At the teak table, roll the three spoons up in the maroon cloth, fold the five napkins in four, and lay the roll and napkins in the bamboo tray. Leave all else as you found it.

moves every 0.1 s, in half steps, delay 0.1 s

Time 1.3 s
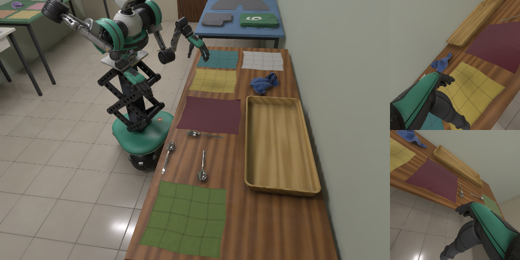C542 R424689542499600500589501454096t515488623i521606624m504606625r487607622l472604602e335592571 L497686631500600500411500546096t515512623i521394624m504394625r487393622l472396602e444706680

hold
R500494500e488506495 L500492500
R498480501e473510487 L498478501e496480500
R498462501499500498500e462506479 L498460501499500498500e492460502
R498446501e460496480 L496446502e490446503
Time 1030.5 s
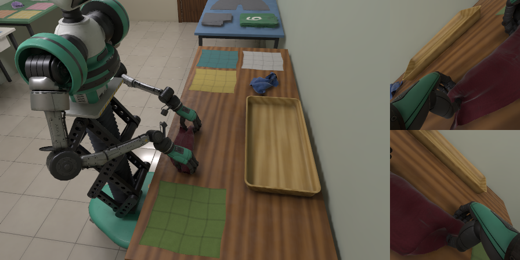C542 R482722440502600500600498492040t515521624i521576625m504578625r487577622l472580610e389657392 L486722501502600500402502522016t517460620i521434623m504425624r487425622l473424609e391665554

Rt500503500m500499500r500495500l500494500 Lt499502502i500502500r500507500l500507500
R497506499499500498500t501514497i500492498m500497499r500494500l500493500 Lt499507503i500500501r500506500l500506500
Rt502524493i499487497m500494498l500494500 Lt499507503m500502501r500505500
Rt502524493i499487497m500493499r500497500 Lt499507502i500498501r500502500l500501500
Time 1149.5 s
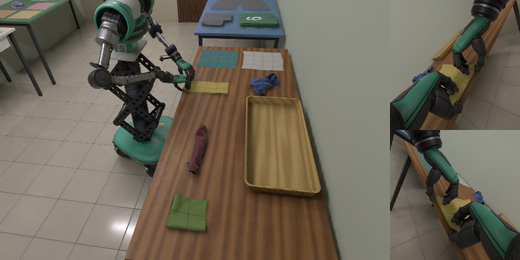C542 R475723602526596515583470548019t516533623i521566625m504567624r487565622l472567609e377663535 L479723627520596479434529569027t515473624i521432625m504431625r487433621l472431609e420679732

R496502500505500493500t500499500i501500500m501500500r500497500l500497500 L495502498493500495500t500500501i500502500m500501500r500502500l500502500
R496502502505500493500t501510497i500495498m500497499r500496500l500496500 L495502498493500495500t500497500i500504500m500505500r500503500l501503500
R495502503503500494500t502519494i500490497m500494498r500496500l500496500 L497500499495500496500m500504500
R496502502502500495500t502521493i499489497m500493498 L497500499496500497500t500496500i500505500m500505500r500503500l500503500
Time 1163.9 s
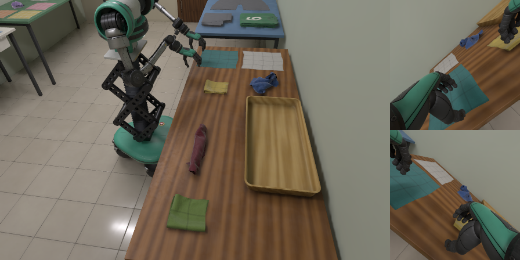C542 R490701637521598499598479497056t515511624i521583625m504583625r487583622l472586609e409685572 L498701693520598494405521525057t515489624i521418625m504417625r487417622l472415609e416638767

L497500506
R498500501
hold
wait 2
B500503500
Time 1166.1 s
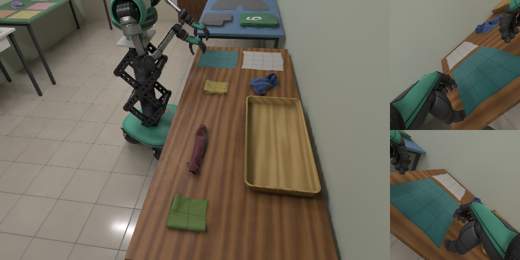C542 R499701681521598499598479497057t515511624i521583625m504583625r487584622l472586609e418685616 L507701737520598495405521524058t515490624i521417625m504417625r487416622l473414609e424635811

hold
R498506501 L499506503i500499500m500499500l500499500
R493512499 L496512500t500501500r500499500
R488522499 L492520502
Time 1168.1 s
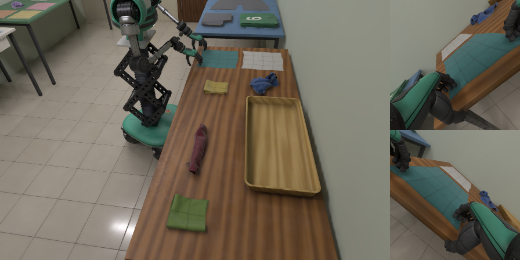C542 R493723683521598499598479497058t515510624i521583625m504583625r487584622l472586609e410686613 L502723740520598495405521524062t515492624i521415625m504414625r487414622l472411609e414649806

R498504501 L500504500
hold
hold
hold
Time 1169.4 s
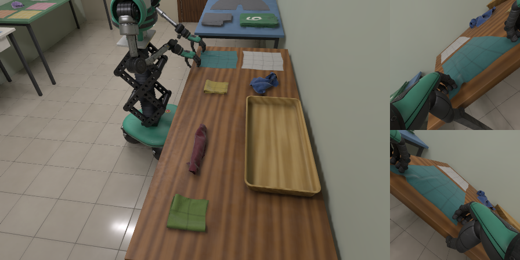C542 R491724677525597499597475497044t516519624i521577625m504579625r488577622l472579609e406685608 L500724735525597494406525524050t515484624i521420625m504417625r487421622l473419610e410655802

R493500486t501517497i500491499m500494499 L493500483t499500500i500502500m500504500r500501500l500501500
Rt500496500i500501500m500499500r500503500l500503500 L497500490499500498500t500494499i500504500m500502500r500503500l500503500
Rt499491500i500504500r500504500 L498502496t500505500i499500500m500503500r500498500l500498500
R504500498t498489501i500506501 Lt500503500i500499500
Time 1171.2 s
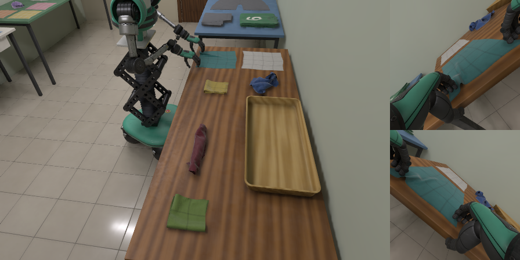C542 R491723677526597499596474497050t515514624i521580625m504579625r487580622l472582610e405685607 L499724732527596493407528523047t515484624i521422625m504422626r487422622l473420609e408657800

R510500515
R506500508t500498500
R501504502 Lm501502499
R500506500
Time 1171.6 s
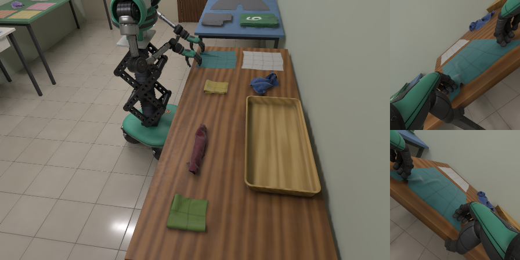C542 R492723680525597499597475497055t515511624i521582625m504582625r487583622l472585610e408686611 L499724732527596493407528523047t515484624i521422625m504422626r487422622l473420609e408657800

R500506500
R500504500
R498504501
hold
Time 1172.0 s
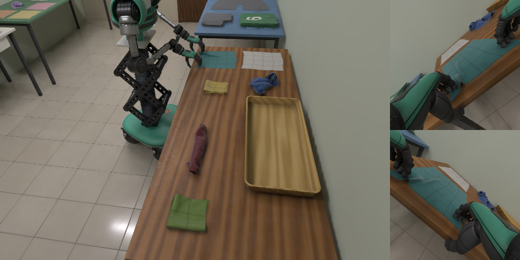C542 R492724680525597499597475497056t515511624i521582625m504582625r487583622l472585610e407686611 L499724732527596493407528523047t515484624i521422625m505423625r487422622l473420609e408657800

Lm499501501
R500502500501500502500
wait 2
R497502495t500503500i500499500r500497500l501497500 Lm500500501
R495502491500500500500t501508500i500496500r500495500l501495500
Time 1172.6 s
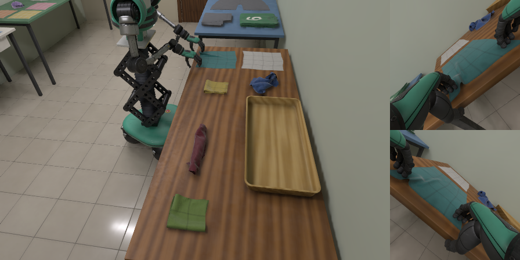C542 R492725680525597499597475497056t515511624i521582625m504583625r487583622l472585610e407686611 L499724732527596493407528524047t515484624i521422625m504423625r487422622l473420609e408657800

R494502488499500498500t500501500i500499500m500500501r500497500l500497500e496494484
R494502488t500507499i500496500m500497500r500496500l500496500e496494484
R494500485499500498500t500499500i500498500m500498500r500499500l500500499e494494485 Lm500499500
R494502485t500502500i500497500m500495500r500498500l500499500e493496486
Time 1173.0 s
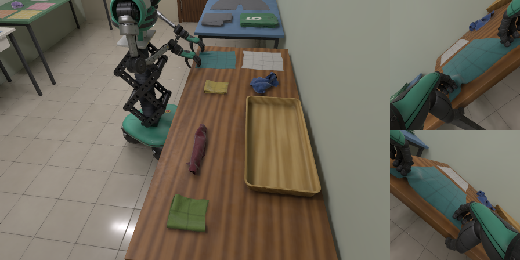C542 R491725678526597499597474497051t515516624i521580625m504583625r487579622l472580610e406685608 L499724732527596493407528524047t515484624i521422625m504423626r487422622l473420609e408657800

R494500488501500497500m500495500
R494500488t500502500i500497500m500495500r500498500l500498500 L500502500m499500500r500502500l500502500
R493502486501502497500m500495500 L497502495499500498500t501495500i500502500m500502500r500506500l500506500
R493502486500502496500t500505500i500498500m500499500r500496500l500496500 L494502489t500498500r500502500l500501500
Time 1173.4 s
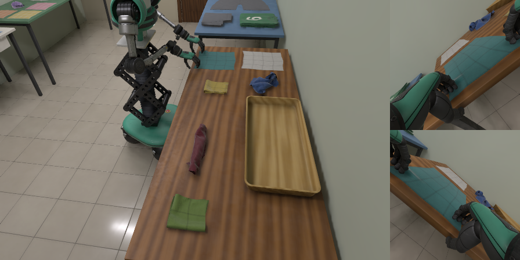C542 R490724675528596499596472497045t515517624i521577625m504579625r488577622l472579609e405684605 L499724732527596493407528523047t515484624i521422625m504422625r487422622l473420609e408657800

R492502484500500496500t501512498i500494499m500497499l500496500 L493502486500500496500t500496500i500502500m500501500r500504500l500504500
R493502483500500496500t500503500i500497500m500495500l500497500 L492502484500500496500t501490498i500506499m500504499r500503500l500503500
R493500483500500496500l500499500 L493502481500500496500t500498500i500503500m500504500r500501500l500502500
R493500483500500496500t499495501i500498501m500496501r500498500l500499500 L493502481498500496500t500496500i500503500m500502500r500503500l500503500
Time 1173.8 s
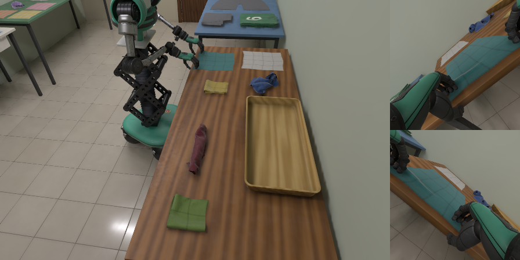C542 R488724672531595499595469497034t516525623i521573625m504576625r488573622l472574609e402683602 L498724729530595493408531523040t515479624i521425625m504423625r487427622l472425609e405660798

R493502483500500496500t500500501i499500500m499500500r500497500l500497500 L493502483497500495500t500491499i500506500m500503500r500503500l500503500
R493502483500500496500t500507499i500497500m500499500r500496500 L492502484t501488498i500507499m500504500r500504500l500504500
R492502484500500496500t500501500m500497500r500498500 L492502484498500496500t501483495i500510498m500506499r500503500l500503500
R494500485500500496500t500503499i500498500m500498500r500497500l500497500 L494502485500500496500t502484496i500510498m500506499r500503500l500503500
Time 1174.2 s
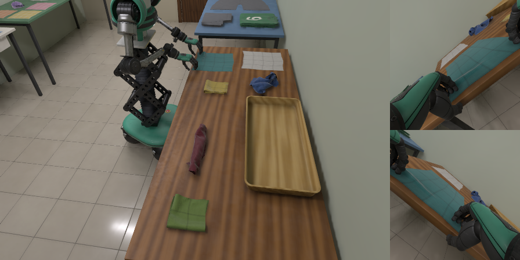C542 R487724669534594499594466497034t515524624i521572625m504574625r488570622l472572609e400681599 L497724726533594491409534523029t515472623i521429625m504427625r487430622l472428609e401662794

R497500490t501510498i500494499m500496499l500497500 L496502488t500507502i500498501m500501501r500498500l500498500
R500502496t500499500i500501500m500499500r500501500l501500500 Lt500510502
Rt500505499i500497499m500498499r500498500l500498500 Lt501512502i500495501
Rt499494502i500501501m500498501r500502500l500502500 Lt500505501
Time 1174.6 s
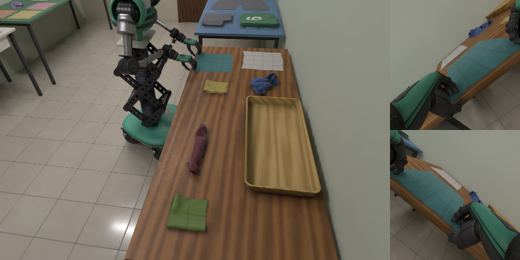C542 R486724667536593499593464497023t516531623i521568625m504571625r488568622l472569609e398680597 L495724724535593491410536523027t515473624i521431625m504431625r487430622l472428610e399664792

Ri500501501 Lt500501500m500498501
R498500496t500496501m500500501r500500499l500501500 L501502497t500495500i500502500m500499501r500505500l500505500
R497502490499500498500t500499500i500499500m500497500r500499500 L498502492499500498500t500490498i500504499m500501500r500506500l500506500
R496502484t500502500m500499500r500497500l500497500 L495502487t500496500i500504500m500503500r500503500l500502500e495508491
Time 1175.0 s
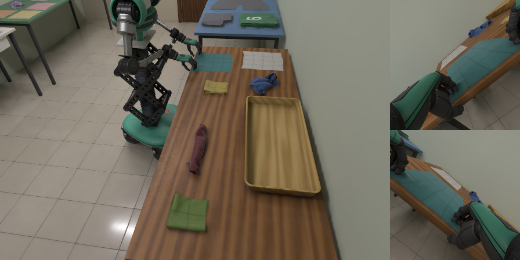C542 R486724667536593499593464497029t515525625i521569626m504570626r488569622l472571609e398680597 L495724723535593491410536523033t515477625i521429625m504430625r487430622l472428610e399664792

R495502482499502498500t500507499i500496499m500498499r500495500l500495500 L493502483499500498500t500494499m500502500r500503500l500503500e494508489
R493502483501502497500t500502500i500497500m500497500r500498500l500498500 L493502483499500498500t500501500i500500501r501500500l500500499e494508489
R493500483t500503499m500498499r500497500l500496500 L493502483499500498500t500498500i500501500r500503500l500503500
R493500483501500497500t501507498i500495499m500497499r500498500 L493500483499500498500t501493499i500505499m500502500l500502500
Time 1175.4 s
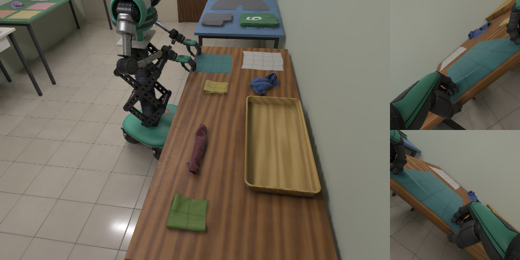C542 R485724664538592498592462497023t515530624i521567625m504569625r488565621l472567609e397679595 L495724720537593491410538523023t515470624i521433625m504432625r488435622l472433609e398666790

R494500485499500498500t500501500i500497500m500496500r500499500l500499500 L493500483499500498500t500499501i500504500m500505501r500501500l500501500
R494500485499500498500t500501501i500496500r500499500l500499500 L493500483498500496500t500499500i500504500m500505500r500501500l500501500
R493500486499500498500m500497500 L493500483i500499500m501500500r500502500l500502500
R492500484501500497500t500502501i500496500m500495500r500498500l500498500 L493502483499500498500t500493498i500503499m501502499r500504500l500504500
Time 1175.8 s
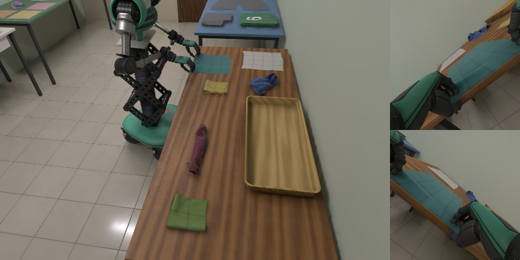C542 R484724661540592498592460497018t515532624i521564626m504566625r488563622l472565609e395677592 L493724717539592490411540522018t516468624i521437625m504435626r488436622l472435609e395667787

R493500483t500501500i500498500m499500500r500497500l500497500e499488480 L493502483t501485496i500507498m500504499
R495500482500500500500t500508498i500494499m500498500r500495500l500495500 L493500483t499498500i500504500m500505500
R495500482t501517494i499490496m500496498r500494500l500495500 L493500483t499506502
R496500484t502522491i499487495m500493497r500496500 L496500484i500502501m500504501r500502500l500502500
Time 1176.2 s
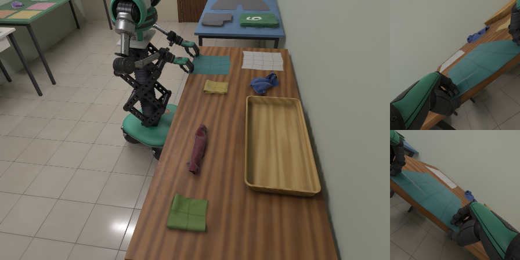C542 R483724657541591498591459497013t515534624i521561626m504564625r488560622l472562609e394674588 L492723714540591490412541522007t515461622i521440624m504437625r488440622l472438609e394669784

R494500485t502517493m500495498 L493500483t500502500i500499500m500499500r500503500l500503500
R495500482t501510496i500492498 L493500483t501490497i500504499m500502499r500504500l500503500
R495500482t502510496i499491497 L493500483t502480494i500508497m500505498l501503500
R495500482t502511496i499490497m500499500r500499500l500499500 L496500484t503478492i500511496m500507498
